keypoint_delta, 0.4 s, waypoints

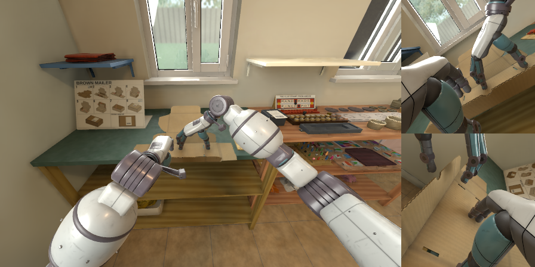R -33 425 551, -1 99 15, -100 -2 4, 116, tips 21 -10 152, 29 126 155, 6 127 155. L -133 390 433, -2 88 47, 5 47 -88, 63, tips 21 -15 153, 30 -99 154, 6 -99 154. Base. Head -3 33. Camera 445, 0 53 85, 100 0 0

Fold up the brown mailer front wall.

R495521504494495494525505493t504505501i500497501m501501502 L498501499502502498506497505t500500500i500499500m500499500 B500500500 E500501
